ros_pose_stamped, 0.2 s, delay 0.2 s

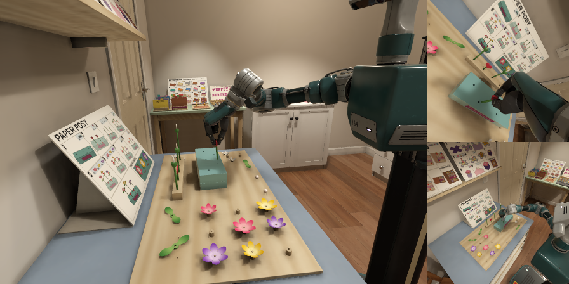R 539 -63 149, 4 -21 -98, 98 20 0, 0, tips 15 39 125, 16 54 126, 6 45 64, -10 42 58, -21 41 52. Base. Camera 490 691 404, 7 -94 -32, -100 -7 -3
pose: {position: {x: 0.5390, y: -0.0633, z: 0.1495}, orientation: {x: 0.630, y: 0.769, z: -0.068, w: 0.081}}
gripper: {position: 0.0000}
thumb: {thumb_x: 0.0151, thumb_y: 0.0394, thumb_z: 0.1246}
index: {index_x: 0.0162, index_y: 0.0537, index_z: 0.1260}
middle: {middle_x: 0.0062, middle_y: 0.0447, middle_z: 0.0640}
ring: {ring_x: -0.0099, ring_y: 0.0417, ring_z: 0.0580}
little: {little_x: -0.0215, little_y: 0.0408, little_z: 0.0521}
base: {forward: 0.0000, left: 0.0000, turn_left: 0.000}

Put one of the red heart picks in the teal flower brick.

pose: {position: {x: 0.5380, y: -0.0633, z: 0.1391}, orientation: {x: 0.646, y: 0.757, z: -0.050, w: 0.089}}
gripper: {position: 0.0001}
thumb: {thumb_x: 0.0162, thumb_y: 0.0472, thumb_z: 0.1221}
index: {index_x: 0.0174, index_y: 0.0461, index_z: 0.1236}
middle: {middle_x: 0.0063, middle_y: 0.0447, middle_z: 0.0639}
ring: {ring_x: -0.0104, ring_y: 0.0412, ring_z: 0.0586}
little: {little_x: -0.0206, little_y: 0.0400, little_z: 0.0526}
